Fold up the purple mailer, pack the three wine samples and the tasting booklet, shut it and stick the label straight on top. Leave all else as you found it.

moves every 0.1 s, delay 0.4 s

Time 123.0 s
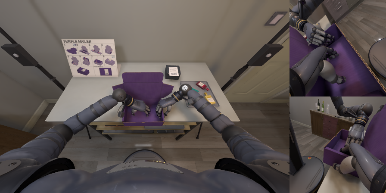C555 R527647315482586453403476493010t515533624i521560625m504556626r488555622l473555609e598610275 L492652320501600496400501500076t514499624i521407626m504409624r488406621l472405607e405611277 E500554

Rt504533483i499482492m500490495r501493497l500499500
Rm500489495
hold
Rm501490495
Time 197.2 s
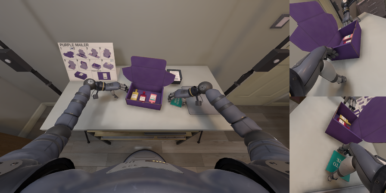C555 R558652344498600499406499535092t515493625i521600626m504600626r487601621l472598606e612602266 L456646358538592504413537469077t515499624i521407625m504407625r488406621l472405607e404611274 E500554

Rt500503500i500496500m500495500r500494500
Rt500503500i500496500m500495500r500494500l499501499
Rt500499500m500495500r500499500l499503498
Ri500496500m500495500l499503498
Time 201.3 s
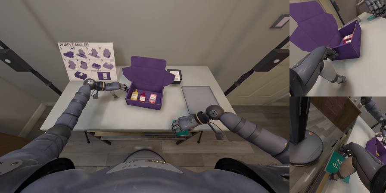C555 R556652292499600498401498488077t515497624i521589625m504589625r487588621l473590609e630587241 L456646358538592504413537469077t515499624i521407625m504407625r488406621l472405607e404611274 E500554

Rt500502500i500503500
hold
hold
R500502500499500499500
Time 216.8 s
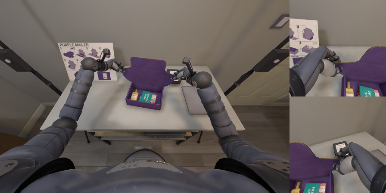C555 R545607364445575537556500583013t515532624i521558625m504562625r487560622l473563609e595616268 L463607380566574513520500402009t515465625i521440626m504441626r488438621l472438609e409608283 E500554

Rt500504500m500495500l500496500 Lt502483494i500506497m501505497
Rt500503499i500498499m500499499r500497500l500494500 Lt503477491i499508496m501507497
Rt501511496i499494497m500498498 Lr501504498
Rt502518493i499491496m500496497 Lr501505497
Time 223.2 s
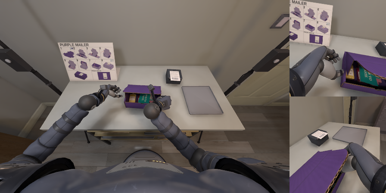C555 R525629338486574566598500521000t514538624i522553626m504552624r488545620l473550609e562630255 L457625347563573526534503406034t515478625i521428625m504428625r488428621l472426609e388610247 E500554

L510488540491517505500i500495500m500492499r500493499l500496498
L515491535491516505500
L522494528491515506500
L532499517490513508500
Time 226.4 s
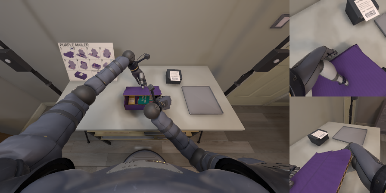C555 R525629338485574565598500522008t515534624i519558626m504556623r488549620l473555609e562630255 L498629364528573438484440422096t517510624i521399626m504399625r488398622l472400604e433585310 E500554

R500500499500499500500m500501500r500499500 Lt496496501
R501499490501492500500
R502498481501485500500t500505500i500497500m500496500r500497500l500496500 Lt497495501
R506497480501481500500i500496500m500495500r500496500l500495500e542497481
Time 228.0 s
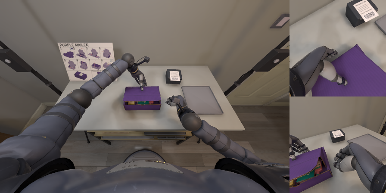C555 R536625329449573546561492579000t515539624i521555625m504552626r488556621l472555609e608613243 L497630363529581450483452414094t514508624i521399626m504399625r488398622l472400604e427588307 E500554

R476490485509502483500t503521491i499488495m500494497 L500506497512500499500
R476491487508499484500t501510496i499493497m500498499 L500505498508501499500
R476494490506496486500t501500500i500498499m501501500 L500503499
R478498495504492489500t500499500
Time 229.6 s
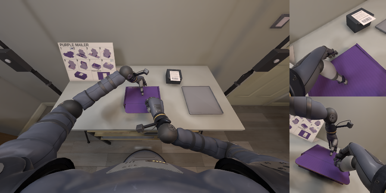C555 R502620320470581550497447585000t515543623i522553625m504550625r488551621l472553609e593620260 L498634362530592476482481403093t515507625i521399626m504399625r488398622l472400604e416596298 E500554

Rt501503500i499497499
R500502498
R497512492501496499500e506498496 Lt498499500
R494523485501493498500e509498491
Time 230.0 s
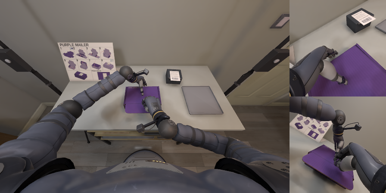C555 R499620321468583545485448584000t515543623i522553625m504550625r488551621l472553609e595617264 L498634362530592476482481403094t515507624i521399626m504399625r488398622l472400604e416596298 E500554

R492528483502492498500t500502499i500497499e507500487
R491529484502494499500e504503485
R491530491505497501500e499506483
R491530499508500503500t500501499e494509481 Lt501500500
R493528506509501504500t501507497i499494498m500497499e492509484 Lt501501500
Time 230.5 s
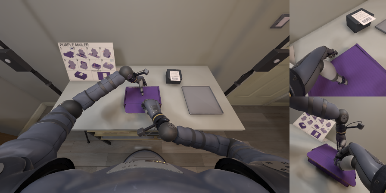C555 R498625317467583544481448583000t515543624i521553625m504550625r488551621l472553609e597617262 L498634362530592476482481403094t515507624i521399626m504399625r488398622l472400604e416596298 E500554

R496522508507502504500t503522490i499486494m500494497e493507489 Lt502501500
R501501493500502499500t505534481i498480490m501490495
R505480475492503493500t505533481i498479490 L500500501499499500500t501500500
R505469470491503490500i497480490 L498497499494497500500
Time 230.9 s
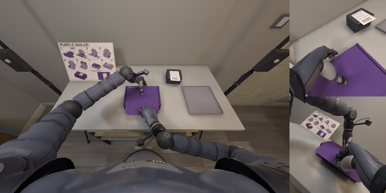C555 R494637314464579549477441578000t515543624i521553625m504550625r488551621l472553609e596619255 L497634362530592477482481403093t513507624i521399626m504399625r488398622l472400604e416596298 E500554

R502470475494503491500e487506501 L496494497488496500500
R500481487497502495500t504526484i498480491m498492496 L496494496485495500500
Rt502518489i499485493m497494497 L496495497486495500500
R500499501t501510494i500490496m497497499 L497497499491497501500t499500500
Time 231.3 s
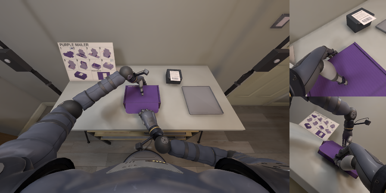C555 R494638310467579551478441578000t515548622i522553626m506550625r488551621l472553609e595621251 L498634361530592476483481403094t515508624i521399626m504399625r488398622l472400604e416596298 E500554

Rt500501498i499495498m498499500
Rt500494501i499500501m499502501 L500499499
Rm500502501
Ri500499500
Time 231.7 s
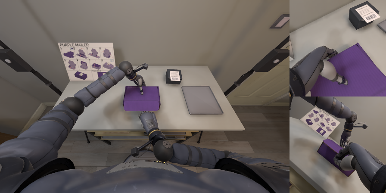C555 R495630303475585547476447581000t515549621i522554626m505549625r488551621l472553609e591623251 L496632360533586461489463408094t515508624i521399626m504398625r488398622l472400604e419594301 E500554

Rt500499500 Lm500501500
R497503504502502500500t501513494i499492496m501496498 L499500500501501500500
R490509513504507501500t503526487i499485493m501492496 L497501499501503500500
R488511517505508502500t504528484i498484492m501491495 L496500500498503500500
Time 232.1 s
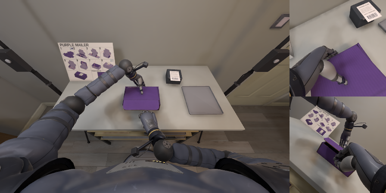C555 R495630304475584547476447581000t514544622i522554627m503550625r488551621l472553609e591623251 L496631360532585459490460409094t515508624i521399626m504398625r488398622l472400604e419593302 E500554

R493506517504506501500t503518491i497490496m501494497 L497498503492502500500
R498501517503504501500t501501500i498499500m501498499 L500496505488501500500
R501498521503503501500t501492503i502502502m501500500 L502496505485500500500
R501498524503503501500t499486504i501505502m500502501e496499514 L502496504485500500500
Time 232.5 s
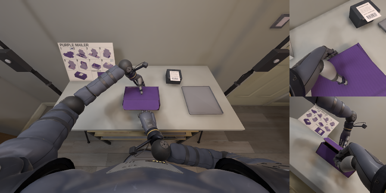C555 R493631306477583551480445581000t514547620i524550625m503550625r488551621l472553609e587625251 L495631359531586459489461409094t515508624i521399626m504399625r488398622l472400604e419593301 E500554

R501499525502502500500 L502498502488500500500i500504501m500505501r500503501
R500500523501502500500i501504501 L501499499491501500500t500496501i500503501m500503501r500503501l500502501
R501499522t498489503 L501500497494501500500t500491502i500504501m500504501
R501498521i502505501 L502502496497500500500
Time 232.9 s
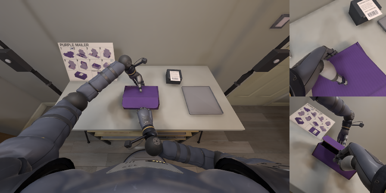C555 R491632314479579557487440579000t514555617i523549625m503548625r488549621l472553609e583627252 L494630361531579446487448416096t515508624i521396625m504395625r488396621l472400604e424590305 E500554

R501497522501500500500t497490502i502506501 L502504496498500500500t499490502
R500497517t497490503
R501498509t497490503i502507502 L501504498
Lm500503500
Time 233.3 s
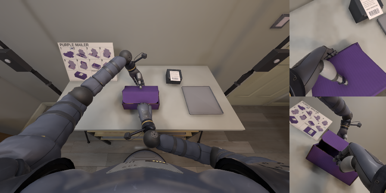C555 R491633322481578560490438578000t514551617i523549625m504545624r488548620l472553609e581626256 L494627363531570436487436424096t516508624i521397625m504395625r488396621l473402605e430585309 E500554

Lt499492501
Lt499494501
Lt499497500
Rm499505502 L500503498t499499500i499500500
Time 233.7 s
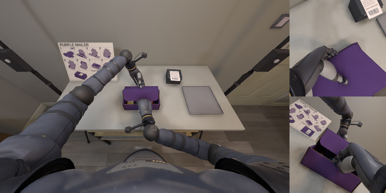C555 R491632328481577560490437577000t514551615i523548625m504546624r488547620l472553609e581625259 L495627362531569434487435426095t517507624i521398625m504396625r488397621l473402606e431585309 E500554

L499503497503499501500t499500500m500501501
R500500501 L498504495507498501500t499501500
L498505494509499500500
L498505494511499499500
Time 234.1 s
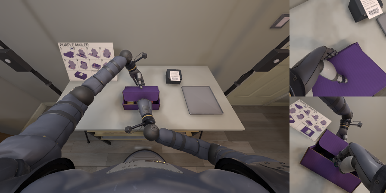C555 R491632328481577560490437577000t514551615i524549625m504545624r488548620l472553609e581625259 L495628362531569435487435425090t516503625i521399625m504397625r488397622l473402606e431585309 E500554

R500498501500499500500 L499505494512499500500i501499500
R500497499500498500500 L499506494512500500500t498501500e482507491
R501496494499498500500 L500507494513500500500
R501495489497499499500i503507502e503499501 L500507494514500500500t498499500i500501501
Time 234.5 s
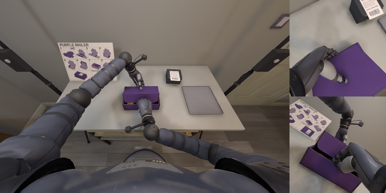C555 R491632328481577560490437577000t514551615i524549625m503546624r488548620l472553609e580625259 L494629362532575441488442420091t517504625i520398625m504397625r488398622l473402606e426588307 E500554

R506493487496499498500t497486504i502509502m499508503r499505501l500503500 L500507494515500500500t499495501i500504501m500502500l499496498
R513491491496500498500t496478504i503515503m499515503r499512501l499508500 L500507495515500500500t499491502i499505502m500502500r500501500
R528491502497501497500t496476504i501514503m499519503r500516501l500511500 L500506496513500500500t499503499i499500500m500501500
R542490513499501496500t499484502i501516502m501513500r501512500l500512500 L501505497511500500500t498505499i500499500
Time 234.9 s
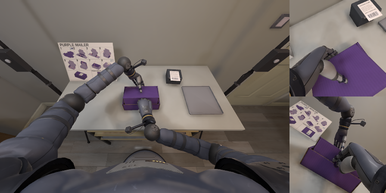C555 R491631327480578560489438577000t514551615i524549625m503546624r488549621l472553609e581625259 L494631360532584456489457410093t517505625i521397625m504398626r488398622l473402606e419591302 E500554

R549490520500502495500t501492502i500509501m501508499r501507500e541477506 L501506498510500500500t498507498i500498499
R548492522501503496500t502498502i499506500l500506500e540475505 L500506498510500500500
R544496525503504497500t502501502i499505499 L500506498510500500500r500499500
R540501527505504498500i499505499 L500505497509500500500t498505498i500496499m500495499r500495500l500496498
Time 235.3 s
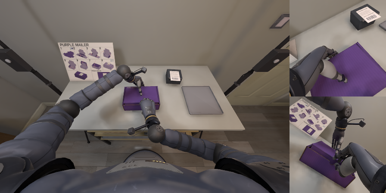C555 R498628324483581556487442580013t511531619i526559628m502560627r487561622l472560609e587623259 L494633359532591474489476404088t516503626i521400626m504399626r488399622l472400605e414595298 E500554

R536505529508505499500t502501501i498505498 L499502499503500500500
R534508531510506500500i498502498 L500500502496500500500r500497500
R532510533510506500500t501501501i498501498e509495496 L501493504494500500500m500499500
R532510533510506500500t501501501i499499499m501499500e506496498 L500484504495500500500t499491502i500503501m500504500r500503500l500502501
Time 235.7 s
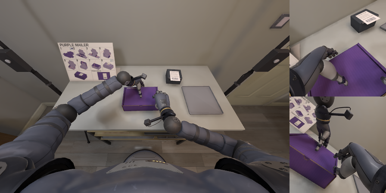C555 R518625333489581558487441580027t512524622i524565629m503568626r488567622l472569609e602614260 L494635359531594487489490401096t515510624i521399625m504399626r488398622l472400605e410598294 E500554

R532509532511506501500e502499498 L497479501498503500500t501481502i500511501m500513500r500512500l500509505
R532509531511506501500t501501501i499499499e498501499 L495477499500506501500t501482502i500512501m500513500l500508504
R531509531511506500500e495503502 L491484498502511502500t501486500i500511499m500513500r500511500l500507503
R531510532510507500500e493505504 L488492499503516503500t500487500i500509499m500512500r500512500l501508503
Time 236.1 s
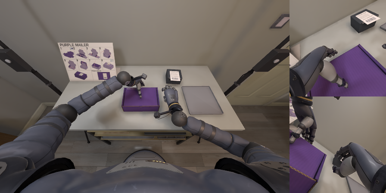C555 R533627347495573568492432573028t514525623i522568627m503568626r488567622l472570609e609609258 L494634359532594485489488401096t514514622i521395624m504395625r488394622l472396602e411598295 E500554

R531510533510507501500e491506507 L486499499503518503500t500493500i500511500m500512500r500512500l500510502
R530509532510506501500e490505510 L485499499503519503500t500492500i500511500m500510500r500512500l500510502
R520506520507504500500 L485499497503519503500t501490499i500504500m500501500r500505500l500507500
L485499497503519503500t500499500i500502500m500502500l500502500
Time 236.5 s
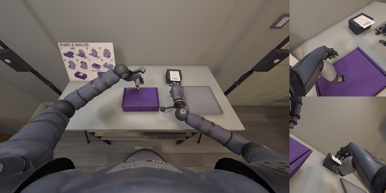C555 R547631362501561579499421561026t515526624i521567625m504567626r488567622l472570609e609609258 L492626359528594482480487403072t515495624i521408626m504408625r488406622l472405607e409593297 E500554

L486498498503519504500t500495500i500505500m500503500r500502500l500503500
L486498499503519504500t501484497i500512499m500508499
L486498499503519503500t500498500i500501500m500501500
L486499499503519503500t500506500i500497500
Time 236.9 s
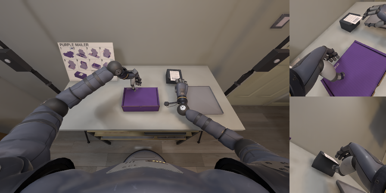C555 R559634374507550586504414550026t515526624i521567625m504567626r488567622l472570609e606611260 L485625358518596479455490411049t515484624i521420625m504420625r488420622l472416609e404589296 E500554

L487498499503518503500t499511502
L487498499503518503500
L488498500503518503500
L489499500503517503500
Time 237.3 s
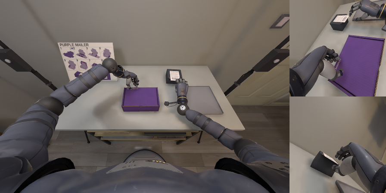C555 R559634374507550586504413550026t515526624i521567625m504567626r488567622l472570609e605611261 L479625358508598480432490427032t516473623i521428625m504425625r488422622l472419609e401587296 E500554

L490498500503517503500
L489498500502517503500
L489498500502517503500
L489498499503516503500
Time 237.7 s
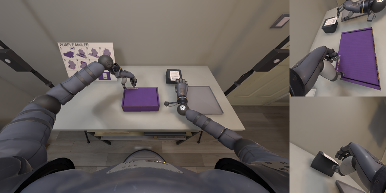C555 R559634374507550586504413550026t515526624i521567625m504567626r488567622l472570609e605611261 L473624358498599484415490448047t515484625i521422625m504422625r488422622l472419609e400584296 E500554

L493499499502510502500
hold
L500500500
hold
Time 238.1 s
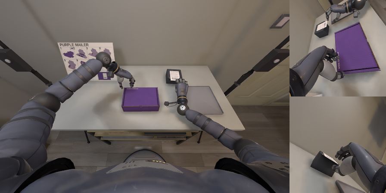C555 R559634374507550586504413550026t515526624i521567625m504567626r488567622l472570609e605611261 L468623358491599489405488470047t515484625i521422625m504422625r488422622l472419609e400582298 E500554

R500500501
R501500508
R501501515
R501502519500499500500
R501503520
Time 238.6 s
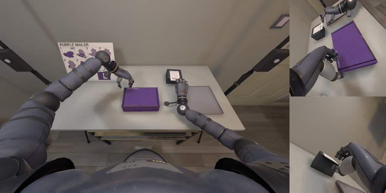C555 R559634374507550586504413550026t515526624i521567625m504567626r488567622l472570609e605611261 L466623358488599492403486478047t515484625i521422625m504422625r488422622l472419609e400582298 E500554

R502502520
R502502518
R501501511
hold
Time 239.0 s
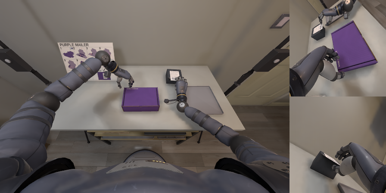C555 R560635381507550586504413550026t515526624i521567625m504567626r488567622l472570609e603612264 L466623358488599492403486478047t515484625i521422625m504422625r488422622l472419609e400582298 E500554

R500500500
Rt500503500i500497500m500496499r500496500l500496500
Rt500505500i500495500m500494499r500494500l500495500
Rr500494500l500495500
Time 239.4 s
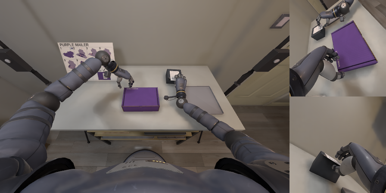C555 R560635387506550586504413550026t515526624i521567625m504567626r488567622l472570609e600612269 L466623358488599492403486478047t515484625i521422625m504422625r488422622l472419609e400582298 E500554

Rt500504500i500495500m500495500r500494500l500495500
Rt500504500i500495500m500496500r500494500l500495500
Rt500504500i500495500m500496500r500494499l500495500
Rt500504500i500495500m500495500r500494499l500495500
Rt500504500i500495500m500496500r500494500l500495500
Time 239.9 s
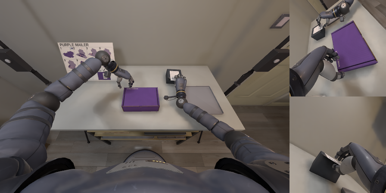C555 R560635387507550586504413550017t515530624i521563625m504562625r488562622l472565609e600612269 L466623358488599492403486478047t515484625i521422625m504422625r488422622l472419609e400582298 E500554

Rt500505500i500494500m500495500l500494500
Rt500505500i500495500m500495500l500495500
Rt500505500i500497500
Rt500503499i500497499m500499499l500497500
